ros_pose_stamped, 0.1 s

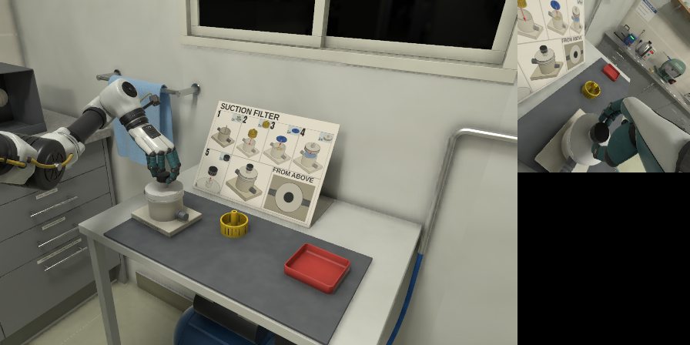R 572 -240 145, 0 0 -100, -28 -96 0, 39, tips 15 20 124, 24 74 125, 6 74 125, -10 40 66, -21 39 59. Base. Camera -234 -650 568, 89 17 -42, 20 -98 4
pose: {position: {x: 0.5717, y: -0.2399, z: 0.1454}, orientation: {x: 0.990, y: -0.141, z: -0.001, w: 0.002}}
gripper: {position: 0.0394}
thumb: {thumb_x: 0.0152, thumb_y: 0.0196, thumb_z: 0.1240}
index: {index_x: 0.0237, index_y: 0.0742, index_z: 0.1252}
middle: {middle_x: 0.0060, middle_y: 0.0738, middle_z: 0.1255}
ring: {ring_x: -0.0102, ring_y: 0.0399, ring_z: 0.0659}
little: {little_x: -0.0213, little_y: 0.0395, little_z: 0.0595}
base: {forward: 0.0000, left: 0.0000, turn_left: 0.000}

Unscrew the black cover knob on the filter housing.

pose: {position: {x: 0.5727, y: -0.2400, z: 0.1456}, orientation: {x: 0.991, y: -0.137, z: -0.002, w: 0.002}}
gripper: {position: 0.0310}
thumb: {thumb_x: 0.0152, thumb_y: 0.0232, thumb_z: 0.1240}
index: {index_x: 0.0237, index_y: 0.0697, index_z: 0.1252}
middle: {middle_x: 0.0068, middle_y: 0.0694, middle_z: 0.1254}
ring: {ring_x: -0.0103, ring_y: 0.0399, ring_z: 0.0659}
little: {little_x: -0.0210, little_y: 0.0395, little_z: 0.0595}
